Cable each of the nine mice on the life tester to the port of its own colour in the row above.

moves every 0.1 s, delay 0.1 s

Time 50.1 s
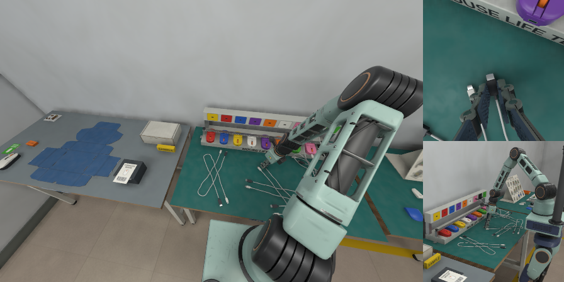C549 R583687363492598516588500547015e583539314

hold
hold
hold
R499497499
R499490500
R499476501500501500500
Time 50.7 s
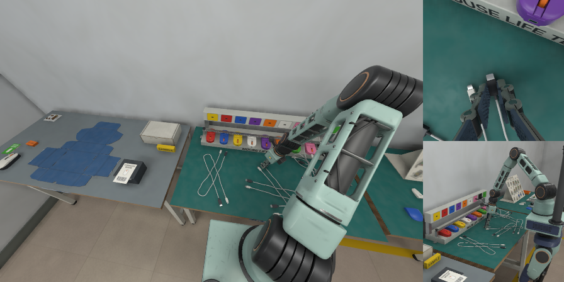C549 R583686363492598516588500547015e582538313

R498465503500503500500
R494458510500508500500
R490456516499514501500
R487454522499518500500
R486455525499519500500
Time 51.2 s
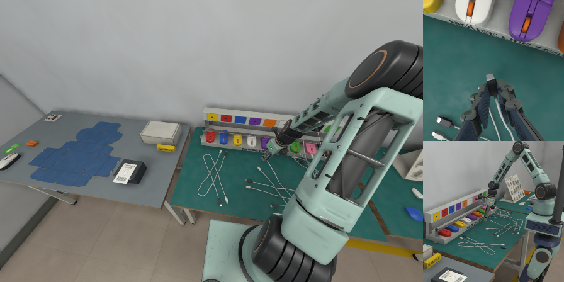C549 R580665368494598517595500532015e569523307

R484460531500520500500
R482466538500520500500
R481477543500518500500
R482486546500515500500
R487493542500512500500
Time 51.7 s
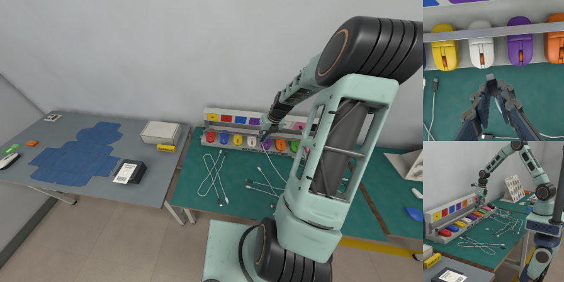C549 R570647388500598517600500497015e553522313

R492497537500509500500
R497501533501506500500
R501503531501504500500
R503503523
R502502517
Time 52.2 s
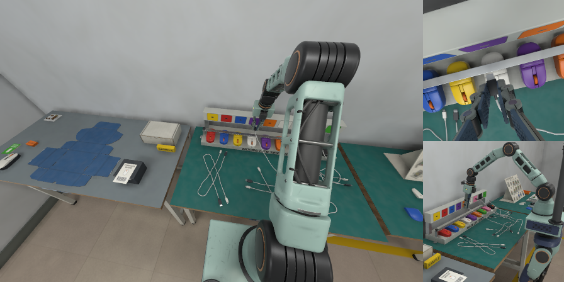C549 R568646407503599517599500484015e550532323

R501501508501500500500
hold
hold
hold
hold
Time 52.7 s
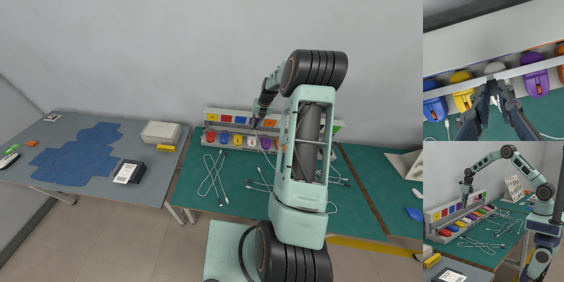C549 R568647410503598517599500484015e550533324

hold
hold
hold
hold
R502500504
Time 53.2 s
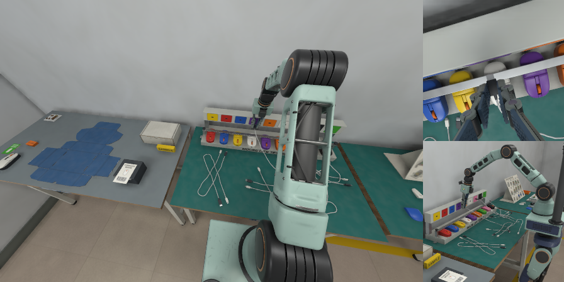C549 R568647410503598517599500484015e550533324

R504499508
R505500509
R503500508
R502500508
R502499508
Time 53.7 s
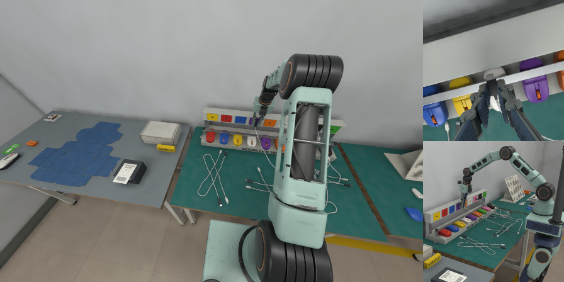C549 R570647414503598517599500484015e551537326

R502499508501500500500
R502500508
R502500510502500500500
R502500513
R503500515503501499500
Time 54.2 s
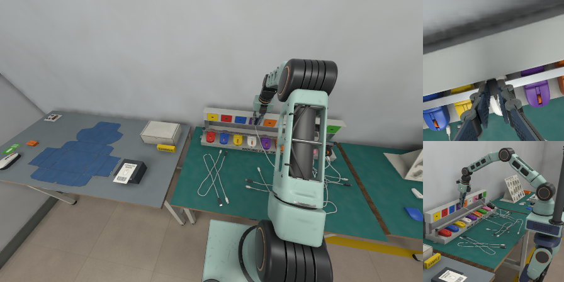C549 R570646417502599517599500484015e552540329

R503500516
hold
hold
R502500510
R501500506503500499500
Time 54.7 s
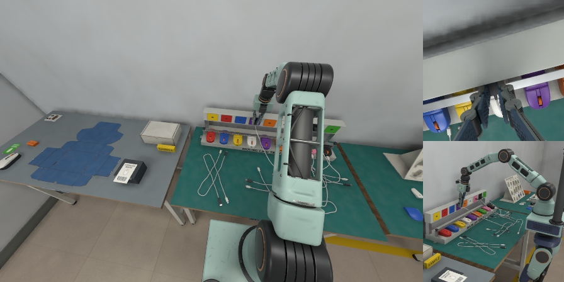C549 R571646419503599517599500484015e552541330

R501500502501500500500
R500500499
hold
R500500499
hold
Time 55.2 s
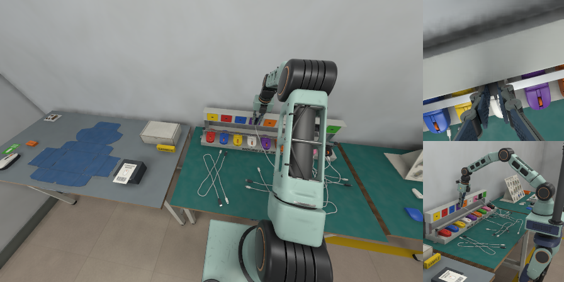C549 R570647417503598518599500484015e552539328

hold
R500500499499500500511
hold
hold
hold
R500497499
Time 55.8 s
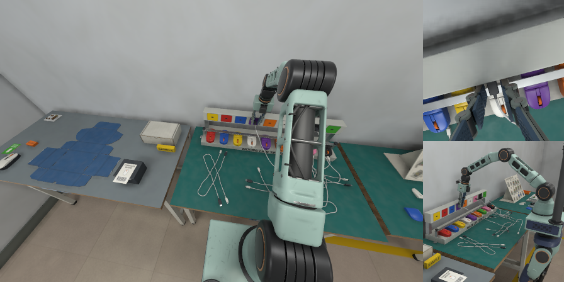C549 R570647417503598517599500484026e552539328

R500492498
R499486493500500500497
R498481486
R498484474500499500500
R498493461500497500500
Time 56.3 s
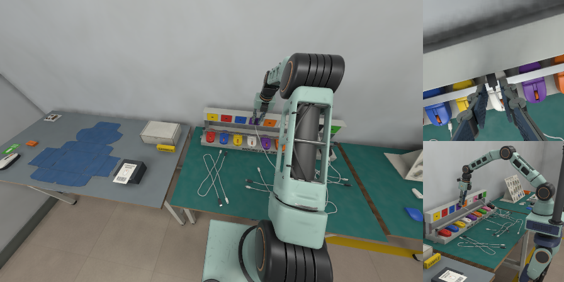C549 R570640412503598517599500484023e551531322

R498501452500497500500
R498504449500497500500
R498509449499497500500
R500515452499496500500
R502523454499495500500
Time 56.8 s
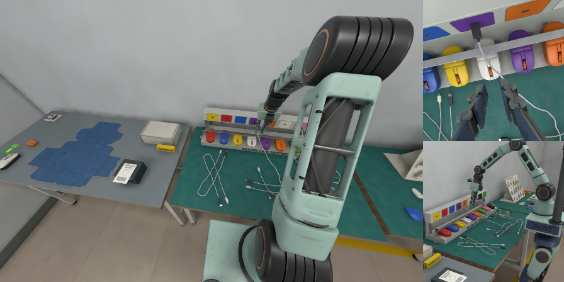C549 R569642386502598518599500490023e551517307

R504531457499495500500
R505537460499494500500
R506543463499494500500
R507543469499494500500
R506541474499495501500
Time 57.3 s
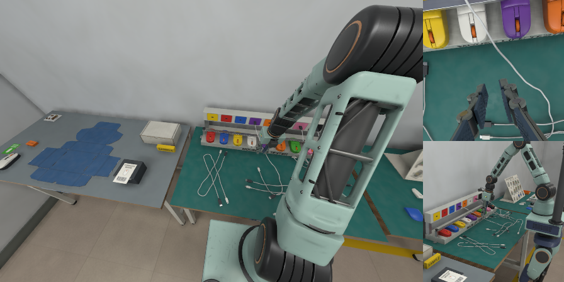C549 R571661364500598518600500500023e560520307

R505536481500496500500
R503532486500497500500
R501526492500498500500
R501519497
R500511500500499500500
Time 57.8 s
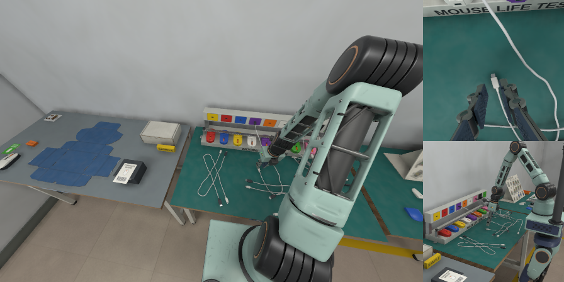C549 R573679356499598517600500507023e568529313

R500504500
R500501500
hold
hold
R500504500500499500500
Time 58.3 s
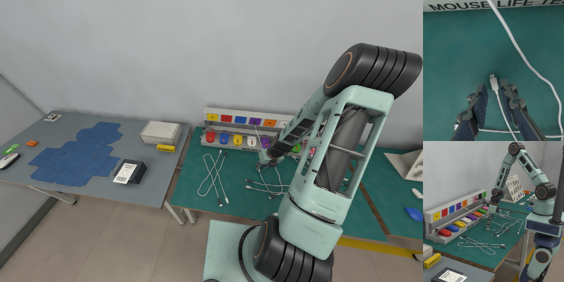C549 R573681356499598518600500507023e569530314

R501508500500498500500
R501512500500498500500
R501513500
R501511501
R500509500
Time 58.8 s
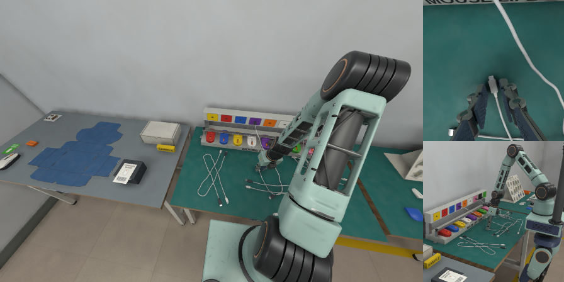C549 R574687356498598517600500510023e571534317

R500505500
hold
R500504500500500500490
R500504500500500500490
R500504500500500501490
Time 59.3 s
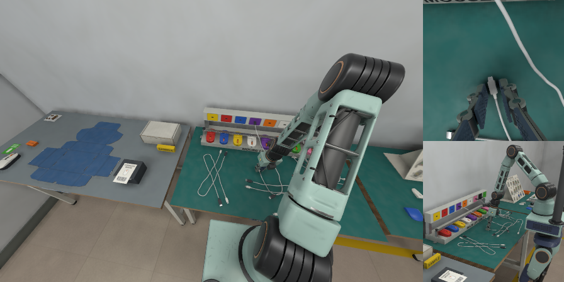C549 R574687357499598518600499510016e571535318

R499504500500500501484
hold
hold
hold
hold
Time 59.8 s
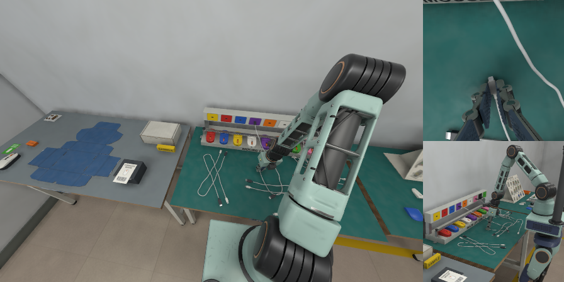C549 R574687357499598518600500510011e571535318

hold
hold
R499498500
R499492500
R501480502
R503471505500502500500
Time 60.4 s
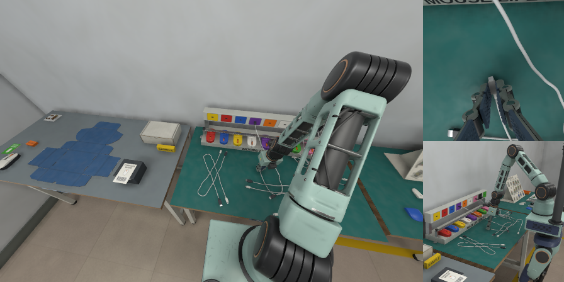C549 R574683357498598518600500510011e570531315

R511471515499507500500
R518477525499512500500
R521485531500514500500
R520492532500513500500
R515501528500509499500
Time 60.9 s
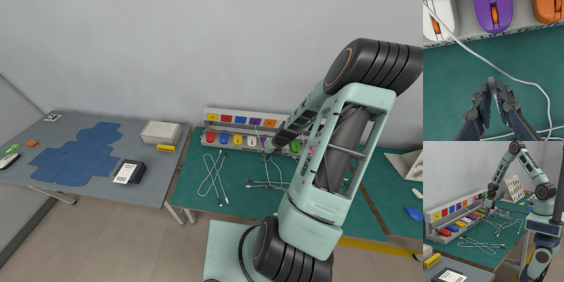C549 R583672370501599517599501490011e566528314

R510507525501506499500
R506509517
R503508511501502500500
R501504505
hold
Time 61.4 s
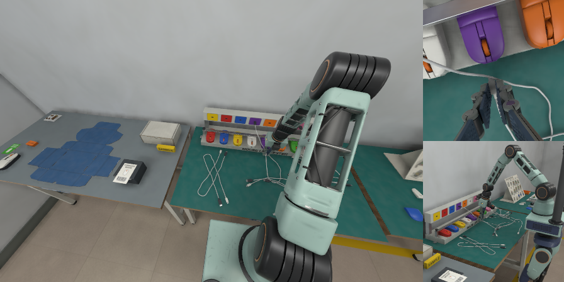C549 R586676378503598517599500483011e566534320

R500500500
hold
hold
hold
R503500503
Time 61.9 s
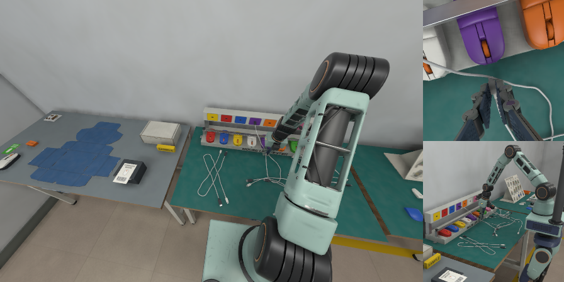C549 R586676378503598518599500483011e566534320

R505499506
R505499507
R504500507
R503500507
R502500508
